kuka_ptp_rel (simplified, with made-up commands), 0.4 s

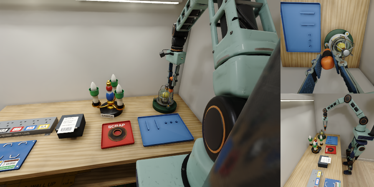R joints 16 42 7 79 -6 58 -115, 604 -112 239, 1 0 -100, 95 30 0, 31. Torso joints 455. Base. Camera -87 187 580, 85 -13 -51, -14 -99 2

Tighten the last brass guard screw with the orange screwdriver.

PTP_REL {A1 -4.51, A2 0.82, A3 -6.95, A4 -0.30, A5 5.20, A6 -0.67, A7 18.43}
GRIP(0.3)
SET_torso({t1 -0.9})
